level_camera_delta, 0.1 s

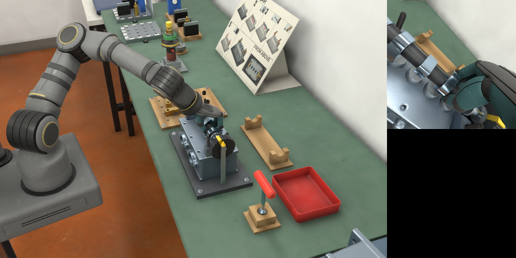R 18 670 903, 0 100 1, 96 0 26, 0, tips 13 35 103, 21 43 103, 6 41 103. Base. Camera 784, -2 59 81, 100 4 0

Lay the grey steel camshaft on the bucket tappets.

R499497501500500500500t502525487i497495498m498490494 B500500500
